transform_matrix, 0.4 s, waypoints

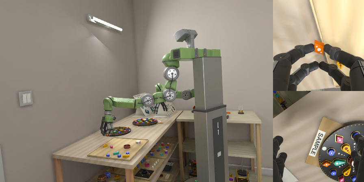R 495 -56 118, 0 0 -100, 0 100 0, 126, tips 18 -74 147, 18 74 147, -18 74 147, -18 -74 147. L 378 652 69, -5 23 -97, -97 -24 -1, 14, tips 18 15 147, 18 -14 147, -18 -6 144, -18 9 144. Base. Camera -940 1307 497, 80 -60 -7, -60 -80 -7
right matrix: -1.000 0.000 -0.002 0.495 0.000 1.000 -0.001 -0.056 0.002 -0.001 -1.000 0.118; gripper: 0.126; thumb: 0.018 -0.074 0.147; index: 0.018 0.074 0.147; middle: -0.018 0.074 0.147; ring: -0.018 -0.074 0.147
left matrix: 0.234 -0.971 -0.049 0.378 -0.944 -0.239 0.225 0.652 -0.231 -0.006 -0.973 0.069; gripper: 0.014; thumb: 0.018 0.015 0.147; index: 0.018 -0.014 0.147; middle: -0.018 -0.006 0.144; ring: -0.018 0.009 0.144
base: 0.000 0.000 0.000

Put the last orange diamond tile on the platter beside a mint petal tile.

right matrix: -1.000 0.000 -0.001 0.495 0.000 1.000 0.000 -0.055 0.001 0.000 -1.000 0.118
left matrix: 0.179 -0.983 -0.041 0.457 -0.958 -0.184 0.221 0.575 -0.225 0.000 -0.974 0.065; gripper: 0.000; thumb: 0.018 0.012 0.146; index: 0.018 -0.009 0.145; middle: -0.018 -0.009 0.145; ring: -0.018 0.012 0.145
